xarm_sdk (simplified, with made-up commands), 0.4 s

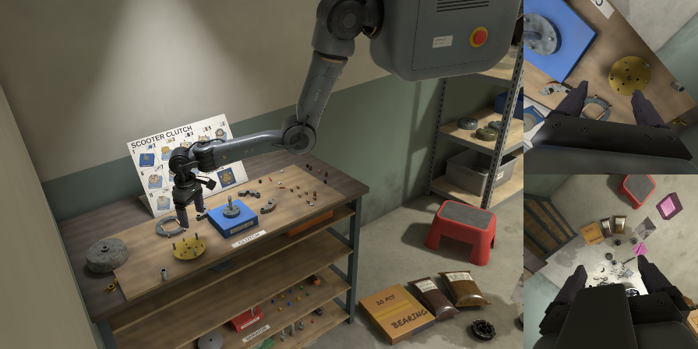R 454 -486 401, 0 0 -100, 0 -100 0, 94. L 143 704 119, 0 -1 -100, -79 62 0, 79. Base. Camera -985 657 899, 85 -15 -50, -21 -98 -7
right.set_servo_cartesian([453.6, -485.7, 401.0, -180.0, 0.0, 0.0])
right.set_gripper_position(850)
left.set_servo_cartesian([142.7, 704.3, 119.4, -179.8, -0.2, -128.2])
left.set_gripper_position(711)
base.move(0.0, 0.0, 0.0)

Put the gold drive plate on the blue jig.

right.set_servo_cartesian([453.5, -485.6, 401.0, -180.0, 0.0, 0.0])
left.set_servo_cartesian([141.4, 704.7, 88.2, -179.9, -0.4, -128.2])
left.set_gripper_position(218)
